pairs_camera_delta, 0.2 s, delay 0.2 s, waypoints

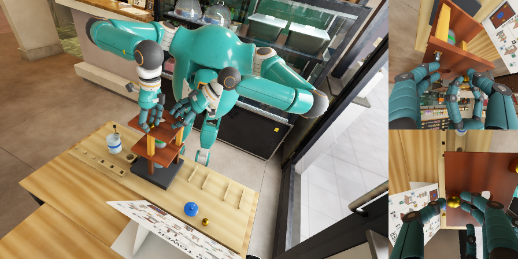R -149 -17 612, -15 73 67, 35 -59 73, 27, tips 0 -23 146, 12 22 147, -12 22 147. L -70 -38 652, -76 51 41, 6 68 -73, 51, tips 0 34 145, 12 -34 147, -12 -33 147. Base. Camera 751, 15 -73 -67

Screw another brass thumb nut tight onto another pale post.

R: position x=+1 y=+0 z=+0 rotation rx=+7.5 ry=-35.4 rz=-32.3 grip=+1 thumb thumb_x=+0 thumb_y=+0 thumb_z=+0 index index_x=+0 index_y=-1 index_z=+0 middle middle_x=+0 middle_y=+0 middle_z=+0 | L: position x=+0 y=+2 z=+1 rotation rx=-0.3 ry=+0.2 rz=-0.3 grip=+1 thumb thumb_x=+0 thumb_y=+0 thumb_z=+0 index index_x=+0 index_y=-2 index_z=+0 middle middle_x=+0 middle_y=+0 middle_z=+0 | base forward=+0 left=+0 turn_left=+0.0
